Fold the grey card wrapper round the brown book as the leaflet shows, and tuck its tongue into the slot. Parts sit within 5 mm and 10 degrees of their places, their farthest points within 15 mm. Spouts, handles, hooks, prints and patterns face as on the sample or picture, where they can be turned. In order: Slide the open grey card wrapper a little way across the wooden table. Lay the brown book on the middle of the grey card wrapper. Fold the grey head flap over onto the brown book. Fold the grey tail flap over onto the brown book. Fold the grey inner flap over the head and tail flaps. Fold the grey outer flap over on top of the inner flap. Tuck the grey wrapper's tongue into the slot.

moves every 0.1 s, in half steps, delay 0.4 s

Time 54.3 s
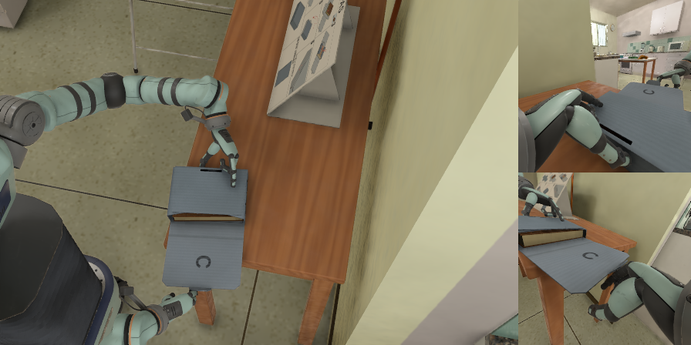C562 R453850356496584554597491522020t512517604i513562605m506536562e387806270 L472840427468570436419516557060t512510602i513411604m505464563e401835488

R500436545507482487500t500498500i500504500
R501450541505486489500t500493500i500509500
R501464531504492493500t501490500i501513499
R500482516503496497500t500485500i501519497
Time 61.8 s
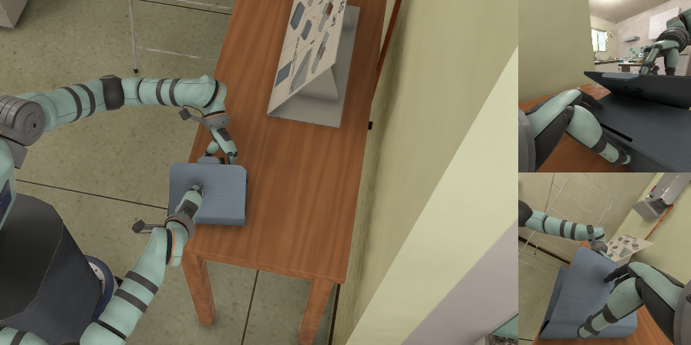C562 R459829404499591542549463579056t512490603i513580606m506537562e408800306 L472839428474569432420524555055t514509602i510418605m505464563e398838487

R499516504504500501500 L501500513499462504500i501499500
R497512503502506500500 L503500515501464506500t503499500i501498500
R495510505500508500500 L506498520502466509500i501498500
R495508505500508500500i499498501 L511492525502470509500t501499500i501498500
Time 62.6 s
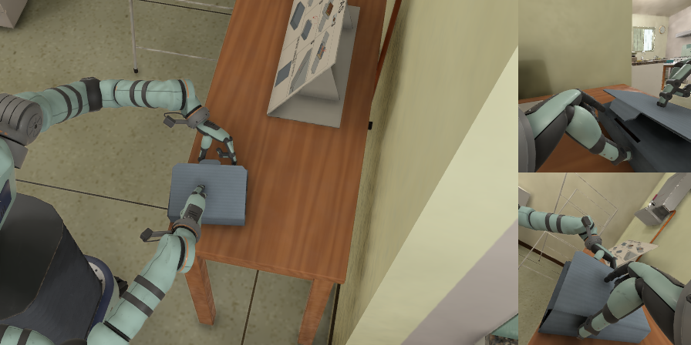C562 R460836406497588548544458579057t512490603i513581605m506537562e407810309 L474839435509568428404525512051t517507603i512423606m505464563e384844491

R496498499500502500500 L505484503i500497499
Ri500499500
Rt502501500
Ri500499500
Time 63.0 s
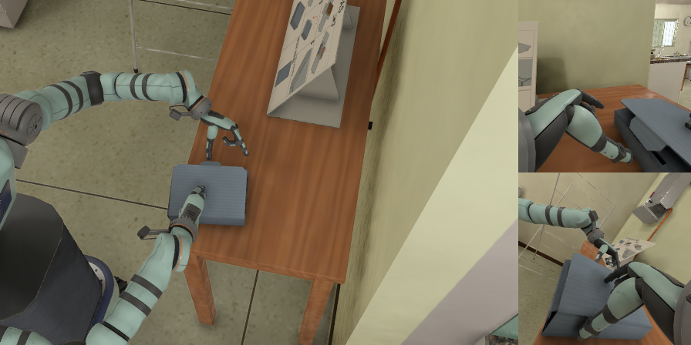C562 R459837407499587548547457577057t512489603i513579606m506537562e407808308 L479835440514569429402521500058t515509604i513414605m505464563e386840494

Rt502502501
Ri500498501
R494498499 L497496497
hold
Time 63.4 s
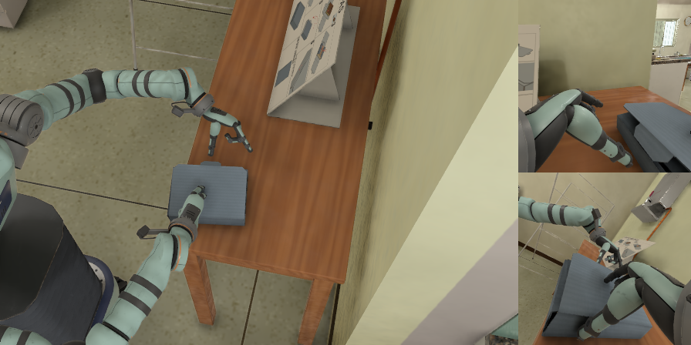C562 R459837407500587548548457577057t512489603i513580606m506537562e407808307 L480833441515569429402521500061t513511603i513411604m505464563e387839494

Rt502502500 L496498499
hold
Ri500499500
hold
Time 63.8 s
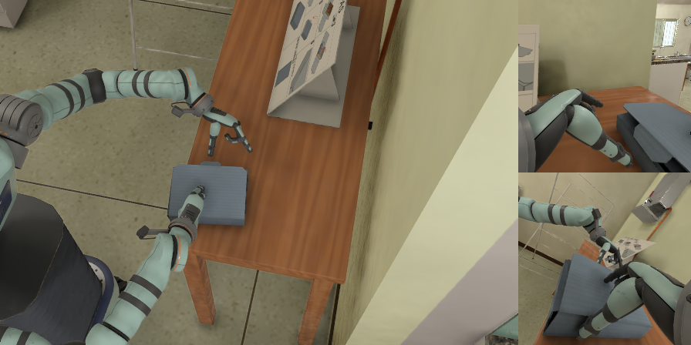C562 R459837407500587548548457577056t512489603i513580606m506537562e407808307 L480833441515569429402521500061t513511603i513411604m505464563e387839494

Rt502502501
Rt502503501i500499500
Rt503504501i501500500
Ri501500500
Rt503505501i500499500
Ri500499500 L497494495
L495488485
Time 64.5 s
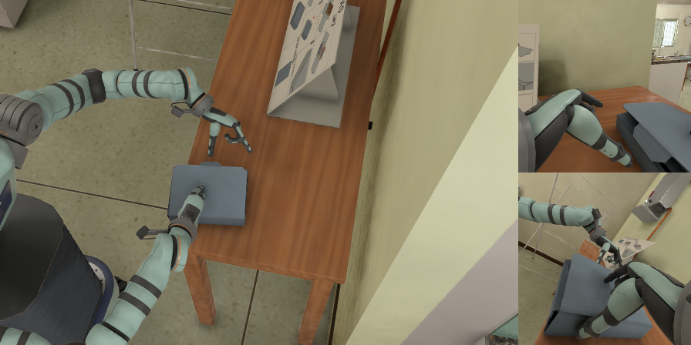C562 R459837407500587548548457577056t512489603i513580606m506537562e407808307 L480833441515569429402521500061t513511603i513411604m505464563e387839494

Rt503502500 L495488478
Ri499499500 L495492476502498500500
Rt502502500i499498500 L497498479
L498502483500500500500
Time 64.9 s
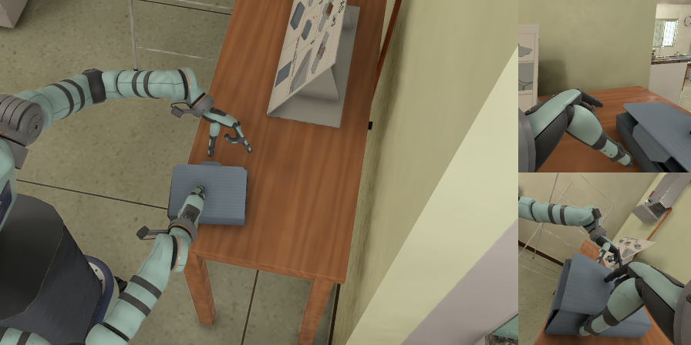C562 R459837407500588548548458577055t513491603i513581606m506537562e407808307 L480833441515569429402521500061t513511603i513411604m505464563e387839494

L497506485
Ri500498501 L497504487e505514485
R498498500i500497501 L496502489t502499500
R498502502
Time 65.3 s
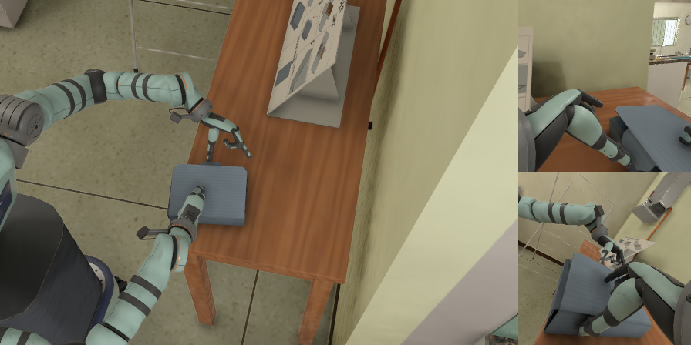C562 R459837407500588548548458577055t513491603i513581605m506537562e407808307 L479832436515569430402521500061t512511603i513411604m505464563e388839493

R496506501t502503500
R496506501 L498496498
R498506502t502505501i500494501 L498492498t503500501
Rt502503501i500496501 L498484500
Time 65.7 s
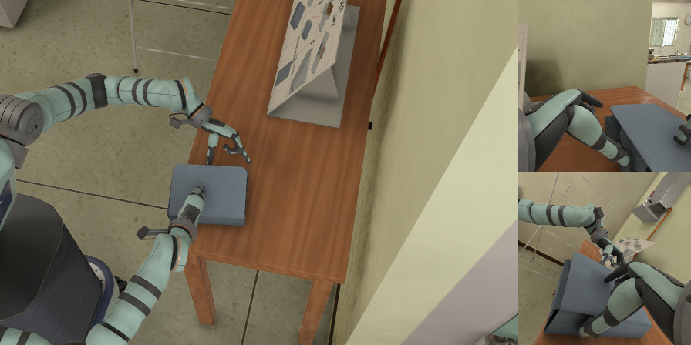C562 R459837407500587548548457577055t513491603i513580606m506537562e407808307 L479834433515569429402521500061t512511603i513411604m505464563e389841491

Rt501506502i500494501 L498478500
R498504500502502500500t501503500i500496500 L497476493t503499500
Rt501502500 L497482485
L498494479
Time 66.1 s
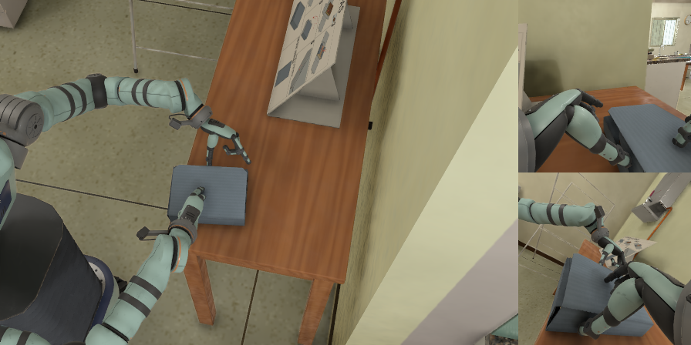C562 R459838407500588548548458577054t514492603i513580606m506537562e407808307 L479833433515569429402521500061t512511603i513411604m505464563e389841491

Rt503502500 L498506483
Ri500496501 L498514491
L498518498
L498518500t502499500
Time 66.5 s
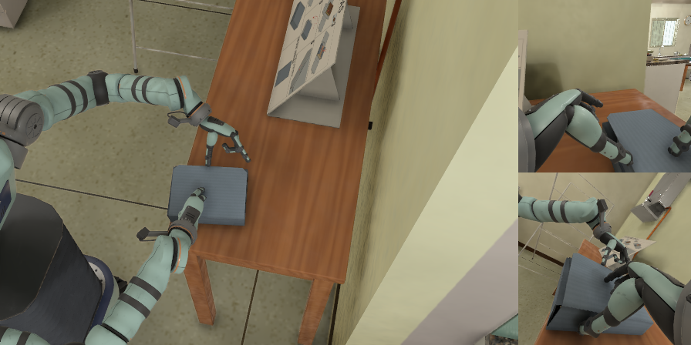C562 R459838406500587549548457577054t514493603i513581606m506537562e407809307 L479830431515569429402521500060t514510603i513411604m505464563e391839492

Rt503504501 L498516500
Ri500508499 L498514500t500498500
Rt503503501i500511498 L498510498t501497500
Ri500510498
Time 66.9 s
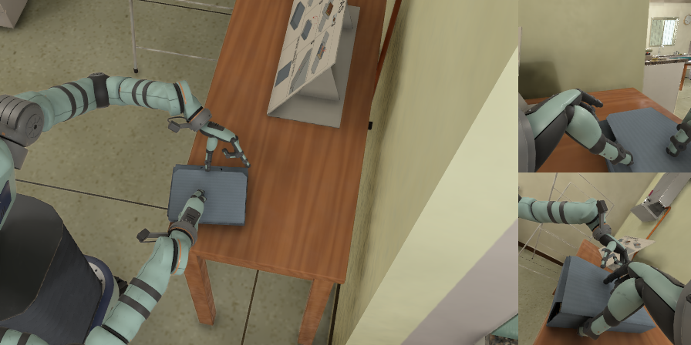C562 R459839406500587549548457577053t514491602i513576606m506537562e407809307 L479832429514569429402521500060t515510603i513411604m505464563e391840491

R497498503i500506498
Rt503503500 Lt497498500
hold
hold
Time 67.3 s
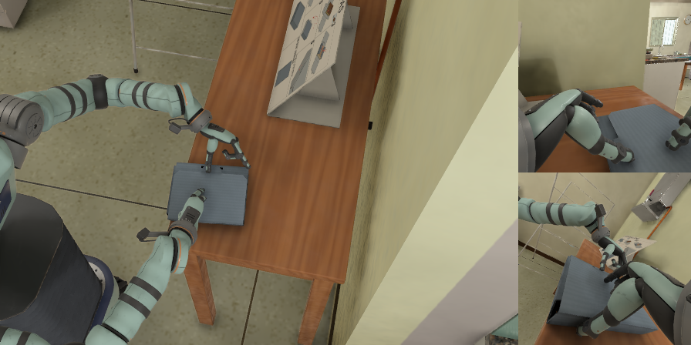C562 R459839406500587548548458577056t515491603i513583606m506537562e407809307 L479834430514569429402520500059t517509603i513411604m505464563e390841491

Rt503504501 L499504496t498497501
Rt502504501 Lt500497501
Lt501497501
hold
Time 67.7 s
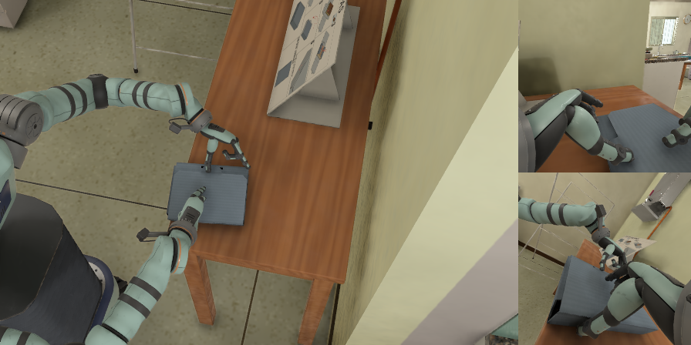C562 R459839406500587549548458577058t515491602i513585605m506537562e407809307 L479834430513569429402520501059t517509602i513411604m505464563e390841491

Lt499497501
Lt498497500
hold
Lt497496500
Rt502504500
Lt497496501
Lt496496501
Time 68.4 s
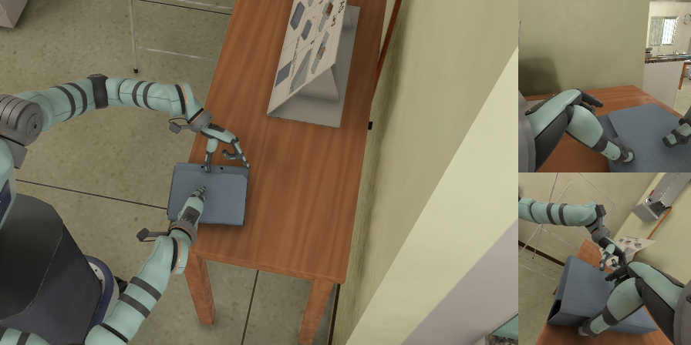C562 R459839406500587549548458577057t515491603i513585605m506537562e407809307 L479834430513569429402520501059t518509603i513411604m505464563e390841491

hold
Lt496496501
Lt495496501
hold
Lt494496500
hold
Lt494496500
Lt493496500
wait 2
Lt492496501
hold
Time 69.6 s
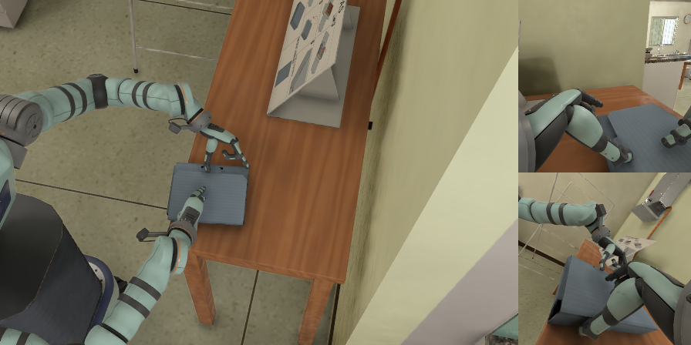C562 R459839406500587549548457577057t514492602i513586605m506537562e407809307 L479834430513569429402519500059t516509602i513411604m505464563e390841491

Lt491496500
Lt491495500
hold
Lt491495500
Rt502503501
Lt490495500
hold
Lt489495500
hold
Rt502504500 Lt489495500
Lt489495500
Lt488495500
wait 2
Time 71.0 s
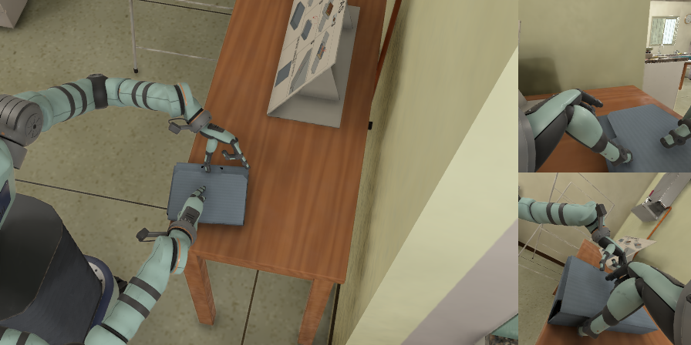C562 R459839406500587549548457577058t514492602i513587605m506537562e407809307 L479834430513569429402519500059t515509603i513411604m505464563e390841491

Lt487495499
hold
Lt487495499
hold
Lt487495499
hold
Rt501503501
Lt486495499
hold
hold
hold
Lt486494499
hold
Lt485494499
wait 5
Lt485494499
hold
hold
hold
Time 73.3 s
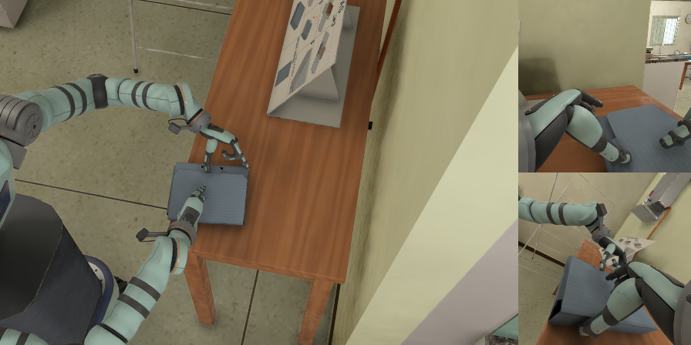C562 R459839406500587549548457577058t514492603i513587604m506537562e407809307 L479834429513569429402519500058t514508603i513411604m505464563e390841491

hold
hold
Lt484494499
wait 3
Lt484494498
Lt484495498
hold
Lt484495498
hold
hold
Lt486495499
Lt484495498
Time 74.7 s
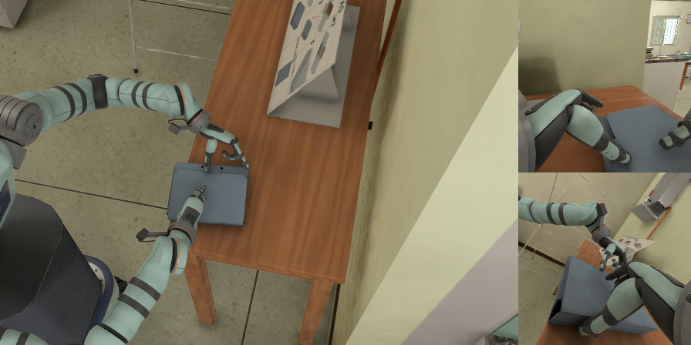C562 R459839406500587549548457576057t514492603i513587604m506537562e407809307 L479834429514569429402519500059t513509603i513411604m505464563e390841491

Lt489496499
Lt487496498
Lt492497499
Lt490496499
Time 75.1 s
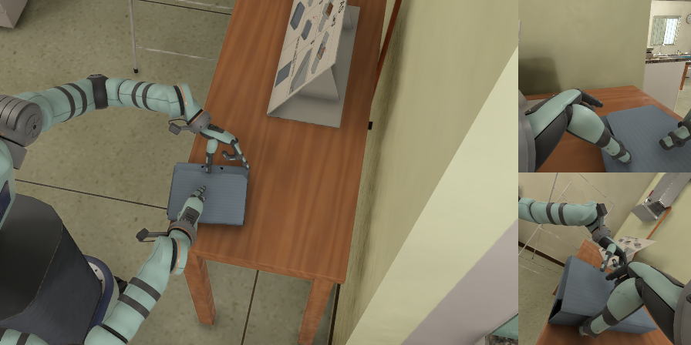C562 R459839406500587549548457576057t514492603i513587604m506537562e407809307 L479834429514569429402519499058t513508603i513411604m505464563e390841491

Lt490497499
Lt492497500
Lt494497500
hold
Lt495498499
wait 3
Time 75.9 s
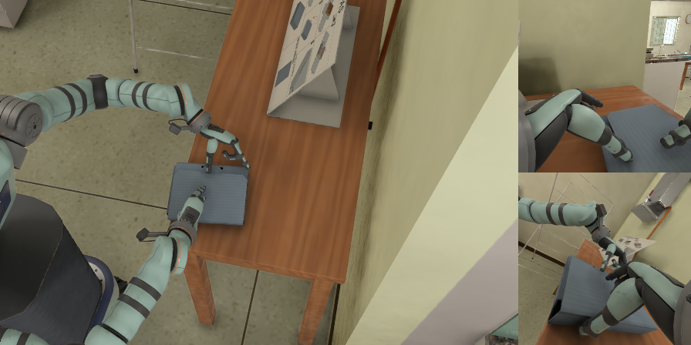C562 R459839406500587549548457577058t514492603i513587604m506537562e407809307 L479834429514569429402519500058t516508603i513411604m505464563e390841491

Rt501503500
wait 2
L501498504500502498500
L504492511500504498500
R500496502 L503488521501504496500
R498492502500498500500t500504501i500499500 L501484531t497499500
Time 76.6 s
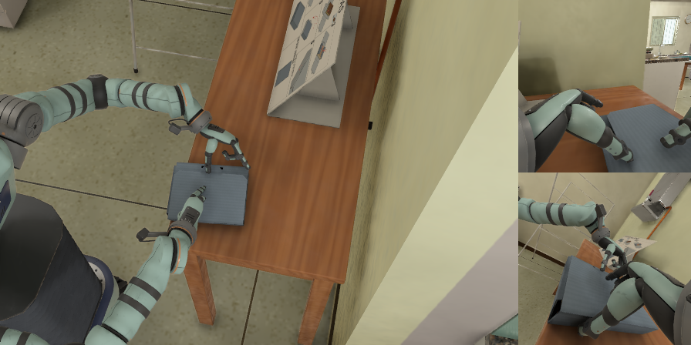C562 R459839406500587549548457577058t514492602i513587604m506537562e407809307 L479834430514569429402520500059t517508602i513411604m505464563e390841491

R499488506500494500500t499501500i500502499 L500484539500502500500t500501501
R500486508498492500500 L500486539501504504500t502502502i500502501
R497486505498498500500 L498486526501508513500e516472512
R494488501500506500500i500505498 L496484509503514521500t501499501i500502501e530458511
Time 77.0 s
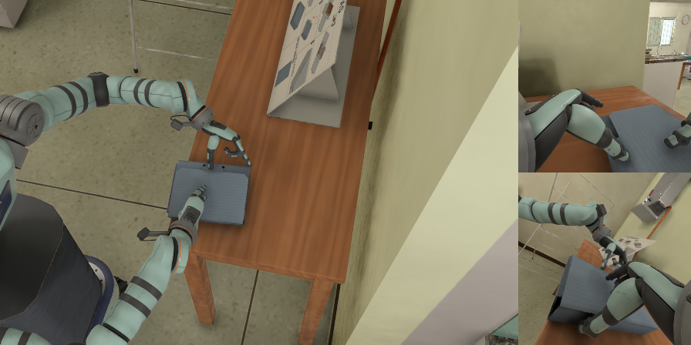C562 R459839407500587549548457576056t515493603i513587604m506537562e407809307 L480834431513569429402520502057t513506602i513411604m505464563e390840492

R492488498500514500500i500505498 L494484499505516526500t500496501i500502500e537450510
R490486498500516500500i500505498 L493484496504516528500t500486503i500511503m500500498e539448507
R490486500500516498500i500503499 L493484496504518528500t500498500i500502500m500499500e541450501
R492488500500514500500 L492484498504516528500t500492501i500507501m500500499e540454497
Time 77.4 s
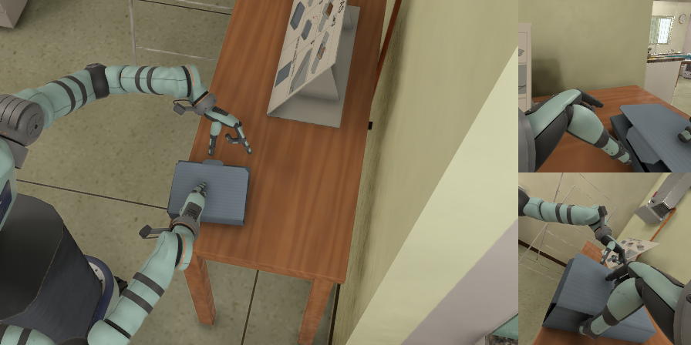C562 R459837408498588548546458579056t513493602i513586605m506537562e408809309 L480831440507570429401516506058t513508604i513412604m505464563e390835496

R492490500500510500500t503502501e502476498 L492486498505514524500t500504499i500496499m500500501
R492492500502506500500i500501500e502486498 L495490497504510517500t500495501i500503501m500500499
Rt504502501 L497492497502506509500t500483501i500514501m500500498
R496496499500502500500 Lt500502500i500496499m500500501
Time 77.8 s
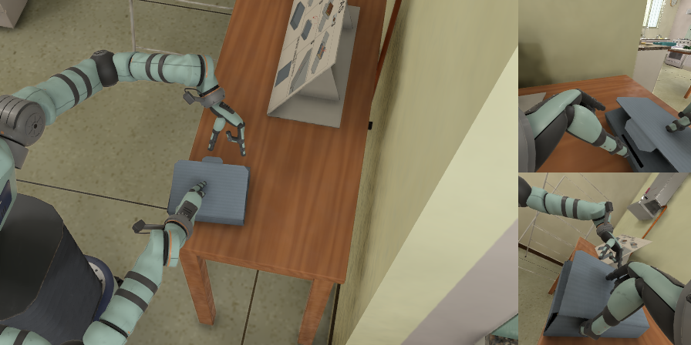C562 R458835408504588548553458573057t512493602i513588604m506537562e408801306 L478828439483571432402495519045t513500606i513421607m505464562e398823498

Lt500494500i500503500m500500499
Lt501485499i501512500m500500497
Rt503501500 Lt501473497i501525498m500500497
Lm500500497
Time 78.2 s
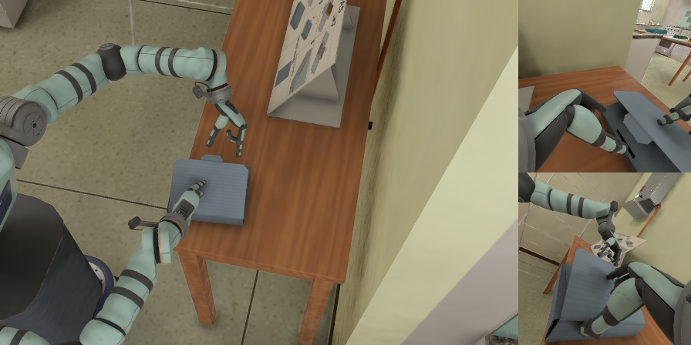C562 R458834408506587548557457570058t512493603i513589604m506537562e408798305 L477826439468569435405481526037t513495607i513428608m505463561e403817497

Rt503501500 Lt499509498i499490497m500500504
Lt499522500i499478499m500500504
Lt499526500i499474499m500500502
Lt500521499i500480499m500500501
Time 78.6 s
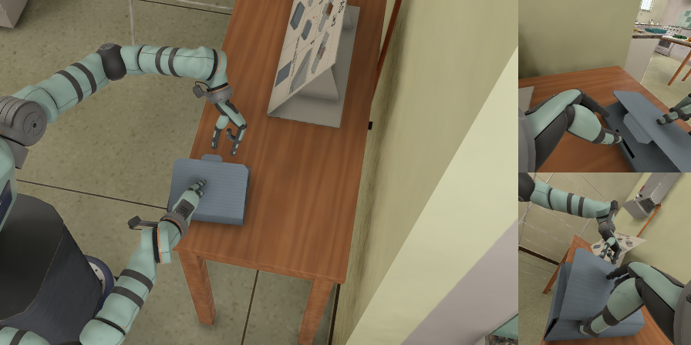C562 R458834408506587548557457570057t514493603i513589604m506537562e408797305 L477826439468569435405481527021t513484607i514438608m505463559e403817497

hold
Li500494500
Lt500503500
hold
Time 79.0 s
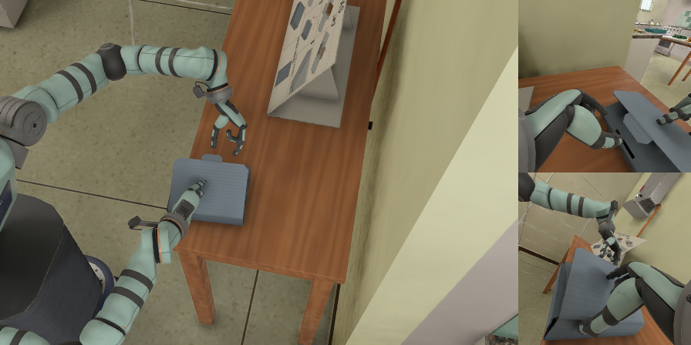C562 R458834408506587548557457570057t515493603i513589604m506537562e408797305 L477826439468569435405482526032t513491605i513430606m505464562e403817497

hold
hold
hold
hold
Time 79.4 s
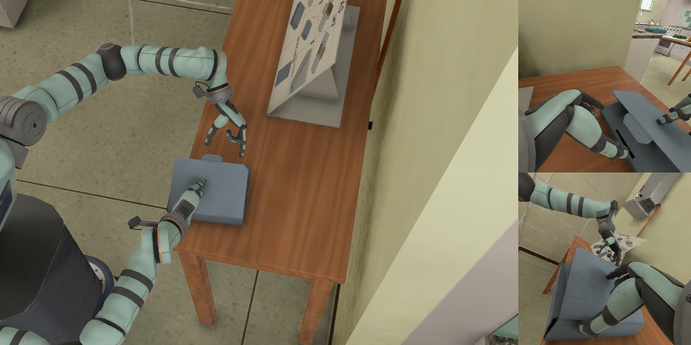C562 R458834408506587548557457570057t515493603i513589604m506537562e408797305 L477826439468569435405481526051t513503604i513417605m505464562e403817497

hold
hold
hold
hold
hold
hold
Rt502501500
Rt501501500
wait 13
Rt501501500
hold
hold
hold
hold
hold
hold
hold
hold
hold
hold
Rt500501500
hold
hold
hold
L498496491499502506500
L498496481495506513500
L500494473495508515500
L500494471493508515500
L497494475490506510500
L496496481489504504500
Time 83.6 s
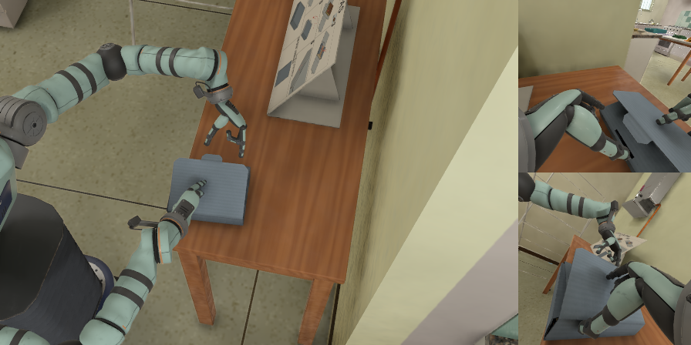C562 R458834408506587548557457570057t514493602i513589604m506537562e408797305 L477826439468569435406481527051t513504604i513417606m505464562e404817497

L495498485489502495500
L495500487486500489500
L496502491486500480500
L495504495487496475500
